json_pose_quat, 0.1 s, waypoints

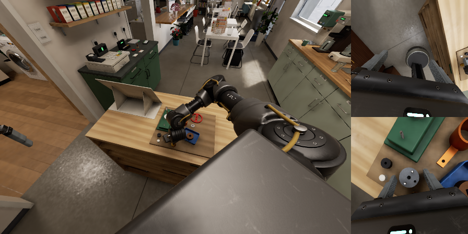R 471 -242 36, 49 -6 -87, -12 -99 1, 70. L 549 315 360, 0 0 -100, 0 -100 0, 110. Head -35 49. Camera 114 -44 713, 54 -37 -76, -57 -82 0
{"right": {"position": [0.471, -0.242, 0.036], "rotation": [0.018, 0.965, -0.056, 0.257], "gripper": 0.070}, "left": {"position": [0.549, 0.315, 0.360], "rotation": [0.000, 1.000, 0.000, 0.000], "gripper": 0.110}, "head": [-0.603, 0.863]}

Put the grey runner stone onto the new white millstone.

{"right": {"position": [0.471, -0.241, 0.032], "rotation": [0.014, 0.964, -0.059, 0.259], "gripper": 0.069}, "left": {"position": [0.548, 0.316, 0.361]}, "head": [-0.593, 0.860]}
